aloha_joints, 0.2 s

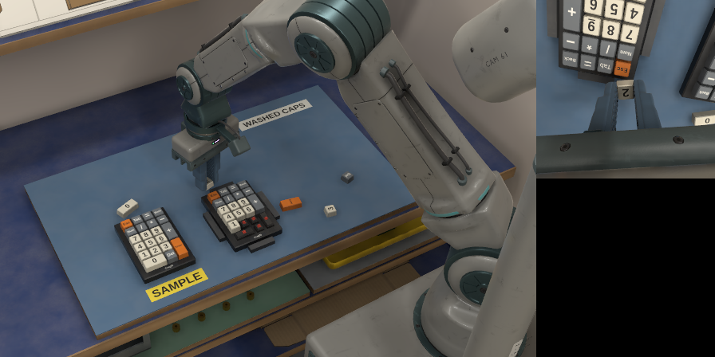R joints -37 36 -20 106 17 41 -7, 526 188 74, 1 0 -100, -25 97 0, 16. Torso joints 516. Camera -366 642 1104, 58 -38 -72, -52 -85 3
[-0.645, 0.620, -0.341, 1.845, 0.301, 0.714, -0.119, 0.15, 0.516]

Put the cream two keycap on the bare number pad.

[-0.718, 0.534, -0.391, 2.032, 0.346, 0.634, 0.015, 0.00, 0.516]
